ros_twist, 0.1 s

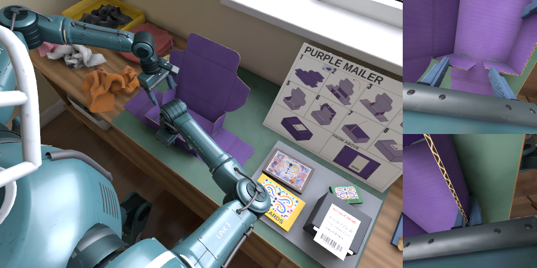R 399 88 742, 2 21 -98, -100 -3 -2, 3. L 496 212 809, 4 -10 -99, -100 0 -4, 77. Base. Camera 147 -280 1480, 38 35 -85, 63 -78 -4

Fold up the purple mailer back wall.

right_twist: {linear: {x: 0.000, y: 0.000, z: 0.000}, angular: {x: 0.00, y: 0.00, z: 0.00}}
right_gripper: {position: 0.000}
left_twist: {linear: {x: -0.061, y: -0.006, z: -0.033}, angular: {x: 0.09, y: 0.17, z: 0.09}}
left_gripper: {position: 0.076}
cmd_vel: {linear: {x: 0.000, y: 0.000}, angular: {z: 0.00}}
